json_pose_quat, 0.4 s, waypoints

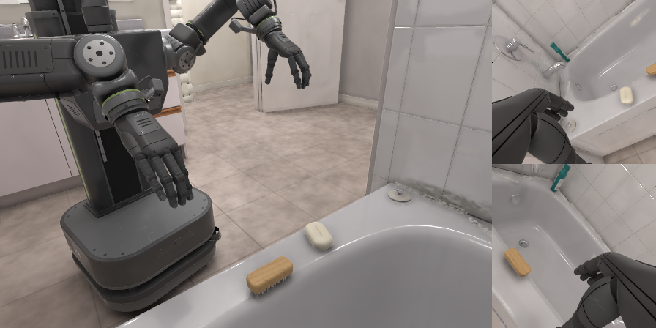R 544 -163 224, 0 0 -100, 100 0 0, 81, tips 13 -10 103, 18 89 104, 3 90 105, -11 90 102, -24 88 86. L 472 234 305, 0 0 -100, -100 0 0, 81, tips 13 10 103, 18 -89 104, 3 -90 105, -11 -90 102, -24 -88 86. Camera 925 -368 453, -63 64 -44, 73 68 -6
{"right": {"position": [0.544, -0.163, 0.224], "rotation": [0.000, -0.708, -0.707, 0.000], "gripper": 0.081, "thumb": [0.013, -0.010, 0.103], "index": [0.018, 0.089, 0.104], "middle": [0.003, 0.090, 0.105], "ring": [-0.011, 0.090, 0.102], "little": [-0.024, 0.088, 0.086]}, "left": {"position": [0.472, 0.234, 0.305], "rotation": [0.000, 0.707, -0.707, 0.000], "gripper": 0.081, "thumb": [0.013, 0.010, 0.103], "index": [0.018, -0.089, 0.104], "middle": [0.003, -0.090, 0.105], "ring": [-0.011, -0.090, 0.102], "little": [-0.024, -0.088, 0.086]}}

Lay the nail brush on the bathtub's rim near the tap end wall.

{"right": {"position": [0.543, -0.172, 0.224]}, "left": {"position": [0.468, 0.240, 0.297], "gripper": 0.068, "thumb": [0.013, -0.001, 0.104], "index": [0.018, -0.078, 0.105], "middle": [0.003, -0.077, 0.105], "ring": [-0.011, -0.078, 0.102], "little": [-0.024, -0.079, 0.090]}}
